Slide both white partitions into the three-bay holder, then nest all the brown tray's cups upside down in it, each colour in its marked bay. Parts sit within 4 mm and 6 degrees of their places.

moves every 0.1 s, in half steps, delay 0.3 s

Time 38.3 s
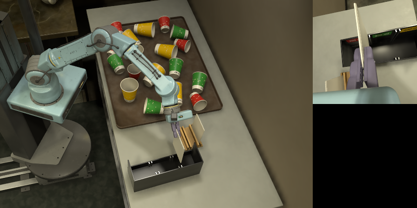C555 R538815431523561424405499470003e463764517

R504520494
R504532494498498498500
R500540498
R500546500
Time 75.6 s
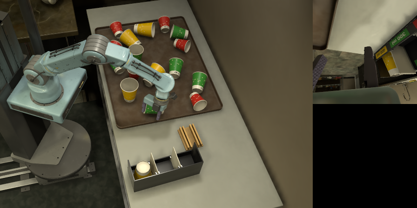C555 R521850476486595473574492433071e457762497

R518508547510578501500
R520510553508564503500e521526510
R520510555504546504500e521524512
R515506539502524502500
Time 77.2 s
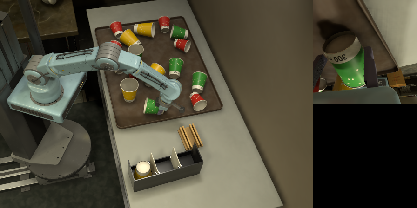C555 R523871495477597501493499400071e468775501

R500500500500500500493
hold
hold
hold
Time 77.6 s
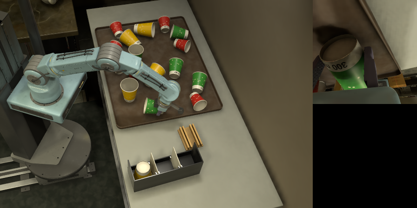C555 R523872496477597501494499400070e468775501

R500500500500500500496
hold
hold
hold
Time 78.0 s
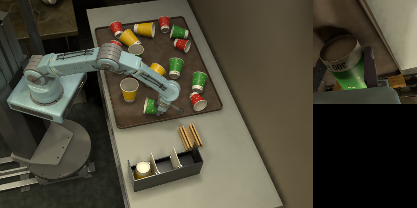C555 R523872496477597501494499400062e468775501

hold
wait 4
R499464490
R498430478500494500500e473464488
R497424464498466496500
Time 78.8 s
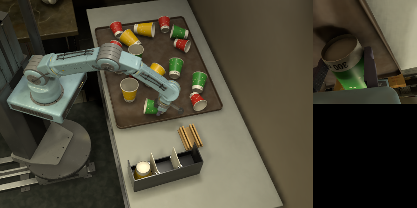C555 R523872496477597501494499400061e468775501

R497442456496436496500
R497460462492420499500
R497472466490418501500
R500478468490420505500
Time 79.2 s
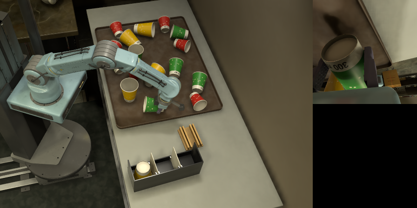C555 R522859490479598496511498401061e462767499

R500478468488420507500e486482495
R500480470487420511500
R498480470485422515500
R498482470483424519500
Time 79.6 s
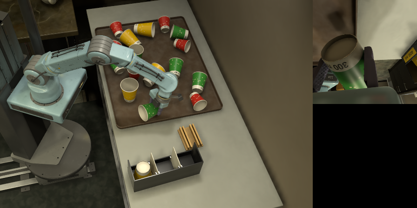C555 R522853482485596478566493425061e458762499

R500482468484422521500
R500482468482424523500
R498482468480426528500e488488501
R498482468478426532500
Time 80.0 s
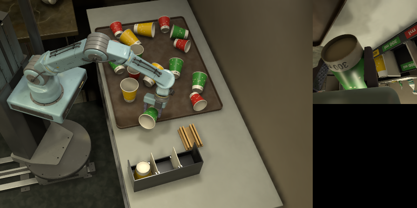C555 R521849476492592461597498476060e456759500

R497482466478430532500
R498482468477432536500
R498484468475434538500
R500484468473436540500
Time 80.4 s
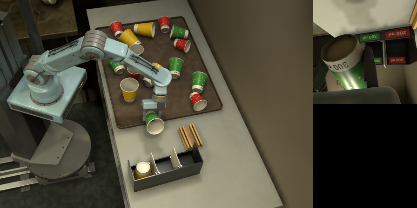C555 R521845468500584445593520531061e453756500

R498482468471438544500
R498482468469440546500
R498484468467442549500
R497482466466444551500
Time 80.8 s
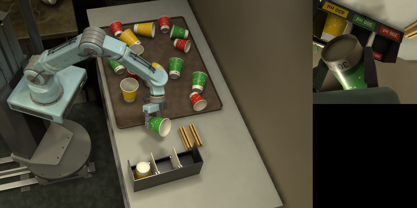C555 R520841461507573432558553562060e452754503

R500482470466448551500
R498482468466452553500
R498482468464454557500e503502510
R496482468462458557500e505504510
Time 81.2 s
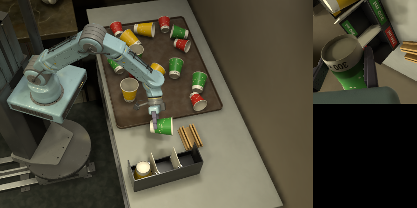C555 R520837454514558420505580559060e452753506

R498482468460460559500
R498482470458464561500
R498482470458468561500
R498482470459470563500
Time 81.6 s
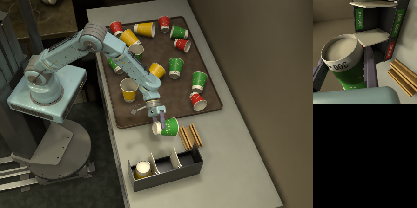C555 R519833447521543412452583529060e453754509

R498482468457474563500
R497480466455476564500
R497478464456480561500
R495474458462486553500
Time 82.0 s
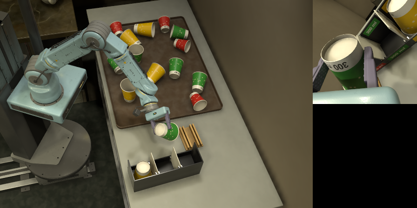C555 R519829441526525407416553491060e456757514

R495474454471492540500
R496484468484496521500
hold
hold
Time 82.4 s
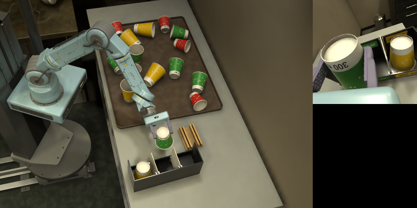C555 R518824432531509405405507470061e459760516

hold
R510502471
R518508445
R521524432502502500500
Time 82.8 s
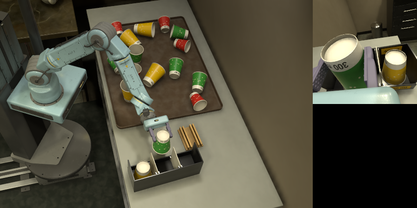C555 R518822430532506405405500468060e459760516

R520540444
R512562467
R503580490
R500588502
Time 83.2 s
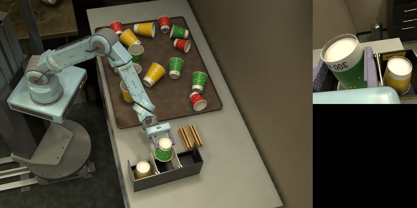C555 R521826419531507405405500469060e464767507

R500590500e531562486
R500582500e527558486
R500570500e523554490
R500556500e518544495
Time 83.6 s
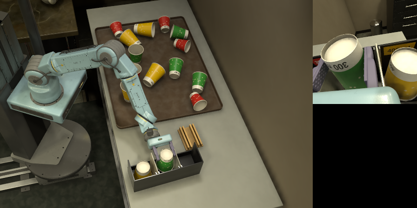C555 R522843416531507405405500469061e471780505

R500538500500500502500e512530497
R500518502e506514498
hold
hold
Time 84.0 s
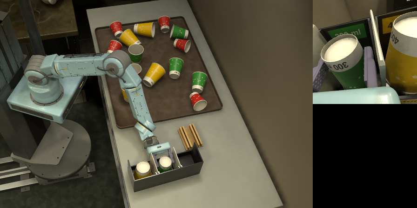C555 R522857416531507405405500469060e475790503

R500500500
R500500500500500500504
hold
hold
R498492498
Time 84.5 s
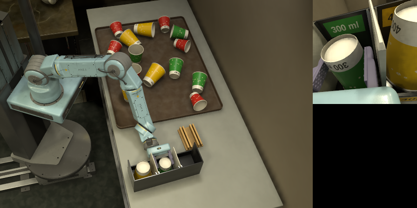C555 R522859416531507405405499469061e475790503

R496480500
R493454511
R494432523
R492420527
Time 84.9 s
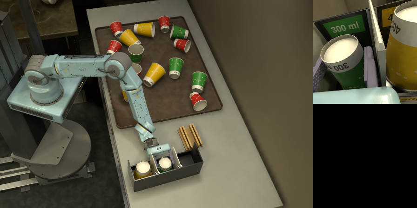C555 R522858416531507405405499469064e475788503

R490426531
R488440559502500498500
R487460591504500496508
R484480615510502493500
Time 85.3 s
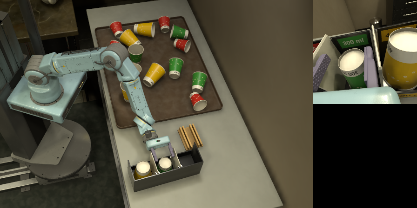C555 R521843421531507405405499469064e469775509

R483496626515502487500
R486504629523502480500
R486510629530504476500e462456535
R484514632538506471500
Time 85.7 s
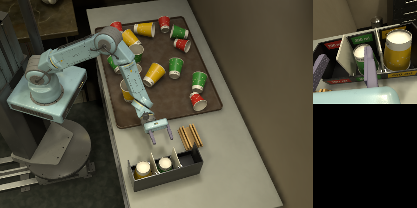C555 R517836441531511406405505469072e463764522

R484514630540508469500
R486514633542510469500
R486512631540512471500
R486514631540514473500
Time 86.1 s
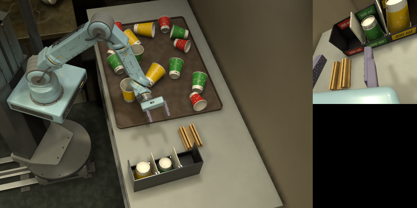C555 R514838469532527409408530476072e454754529

R486514633542516473500
R486512631542518473500
R484512632540520475500
R484514636540522477500
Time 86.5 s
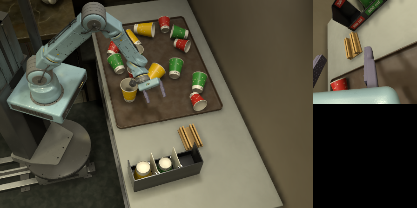C555 R511841498533546417416554497072e448749535

R484512634541524479500
R486512629539524481500
R486512631539526481500e503508520
R484512634539528483500
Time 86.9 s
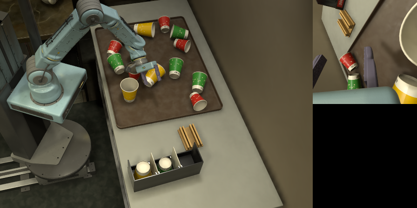C555 R508843527532563429429566527072e445748541

R484510632539530485500
R484510632539530485500
R484512634539530487500
R484510634537532489500
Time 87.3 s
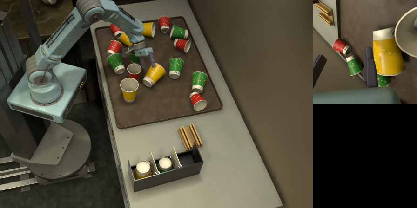C555 R504845555529577444447562558072e446750546

R486510631535532491500
R484510636538534493500
R484510632538534495500e517534537
R484508632536536497500e517540539
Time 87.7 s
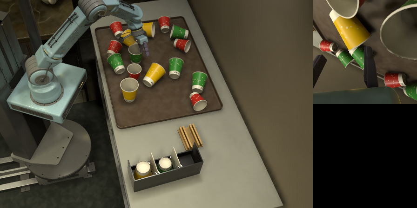C555 R501848585526588461470546584072e447755555

R486508631534536499500
R484508634532532502500
R484508630528530502500
R485508627522524502500
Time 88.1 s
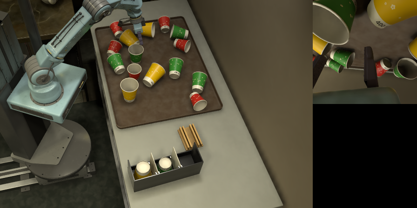C555 R497850614521596480496521598072e450763565

R485508621516516503500
R489508599508508501500
R493506571504504500500
R497502538
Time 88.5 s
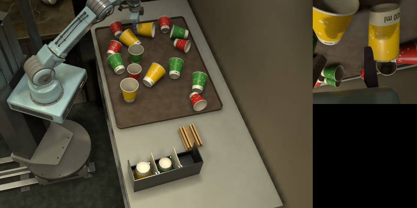C555 R494851642517598495516503599072e449775580

hold
hold
hold
R506532500
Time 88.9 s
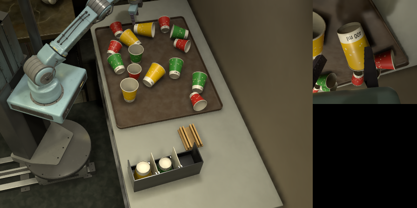C555 R492852655516599497519500598072e447782587

R512562497
R516578497
R514572495e522542502
R510558493
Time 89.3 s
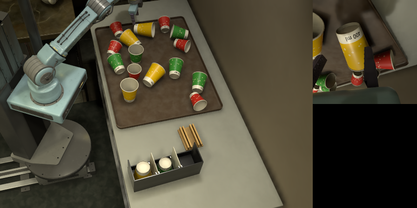C555 R493857655516599497519500598072e448785588

R505540492
R500518494
hold
hold
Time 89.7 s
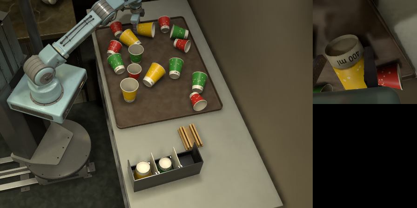C555 R496871654516599497519500598072e452792588

R500500500500500500492
hold
hold
hold
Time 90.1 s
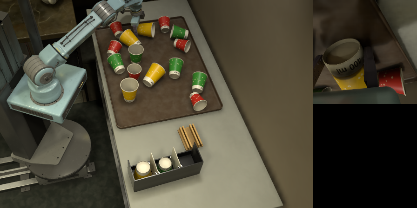C555 R496872653516599497519500598072e452792588

R500500500500500500497
hold
hold
R500500500500500500497
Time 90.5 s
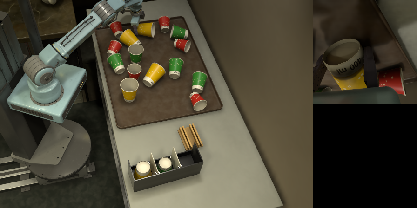C555 R496872653516599497519500598063e452792588

hold
R500500500500500500496
R500500500500500500490
R500500500500500500510
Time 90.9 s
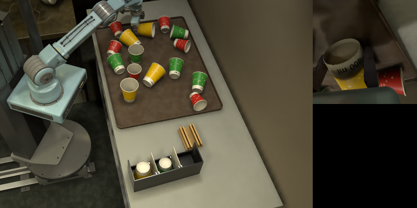C555 R496872653516599497519500598062e452792588

hold
hold
R500500500500500500492
hold
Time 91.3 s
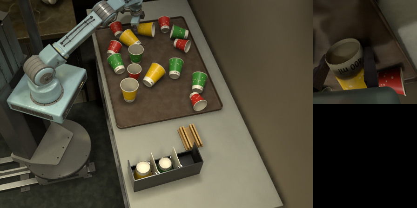C555 R496872653516599497519500598064e452792588

hold
R500500500500500500497
hold
hold
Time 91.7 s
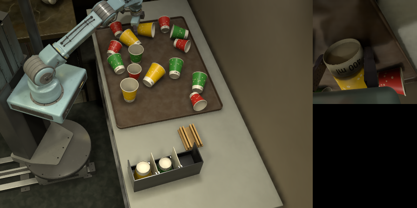C555 R496872653516599497519500598062e452792588

R502500500500500500490
hold
hold
R500500500500500500504
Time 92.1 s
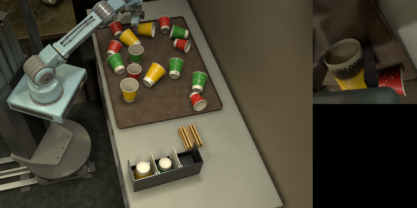C555 R496872653516599497519500598061e452792588

hold
hold
hold
hold
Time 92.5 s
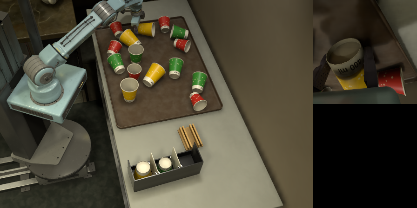C555 R496872653516599497519500598062e452792588

hold
hold
R500500500500500500497
hold
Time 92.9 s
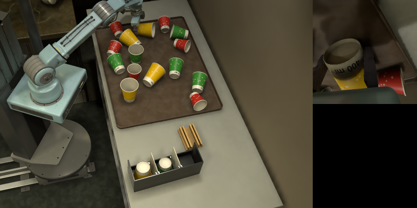C555 R496872653516599497519500598063e452792588

hold
hold
R500500500500500500496
R500500500500500500490
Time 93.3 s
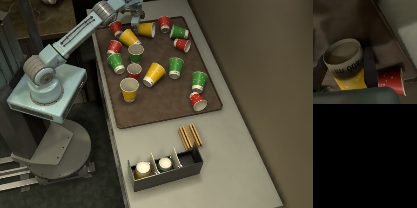C555 R496872653516599497519500598062e452792588

R500500500500500500510
hold
hold
R500500500500500500491
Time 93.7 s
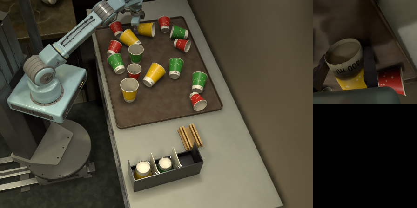C555 R496872653516599497519500598061e452792588

hold
hold
hold
R500500500500500500497
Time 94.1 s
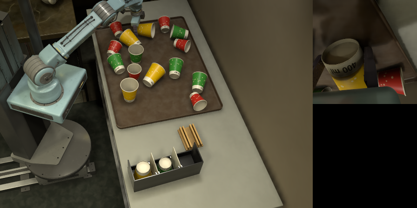C555 R496872653516599497519500598063e452792588

hold
R500500500500500500496
R500500500500500500490
R500500500500500500510
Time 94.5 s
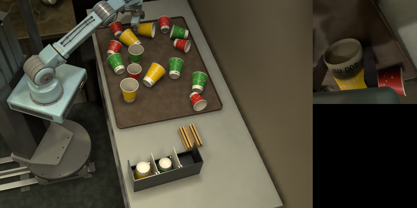C555 R496872653516599497519500598061e452792588

hold
hold
R500500500500500500491
hold
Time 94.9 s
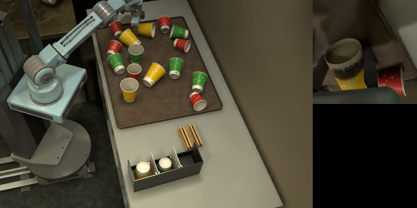C555 R496872653516599497519500598070e452792588

hold
R500500500500500500497
hold
hold
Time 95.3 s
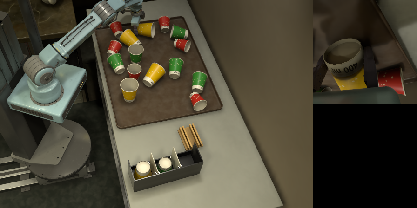C555 R496872653516599497519500598062e452792588

hold
hold
hold
hold
hold
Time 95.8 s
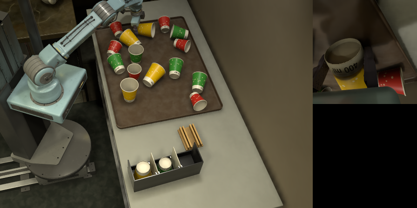C555 R496872653516599497519500598060e452792588

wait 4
R500464496
R501424492
R501392482496496498500
R502384472492492499500
R501378460488488497500
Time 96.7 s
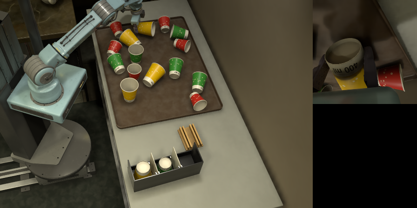C555 R496864653516599497519500598060e451787586

R504384448484482497500
R505396427476474498500
R505414405470470498500e482434451
R506434387468468500500
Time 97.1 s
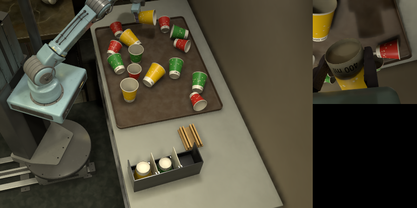C555 R496838644519598490510508599060e446772581

R505458377466468503500
R504476369464468503500
R504488367464468505500
R506494363464468507500
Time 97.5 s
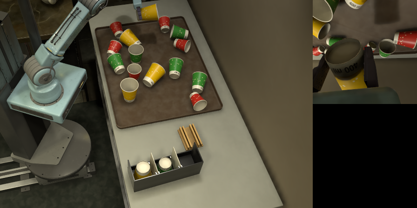C555 R497823621523593473487531594059e442757568

R508498367464470507500
R506498365463472509500
R506498367463472513500
R506498365463472515500e486474453
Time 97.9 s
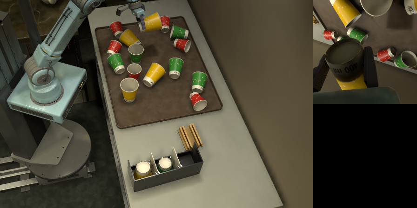C555 R498821592528585455465552577059e437747556

R506498367463474515500
R504498369463476515500
R504496369461476517500
R504496367461478517500
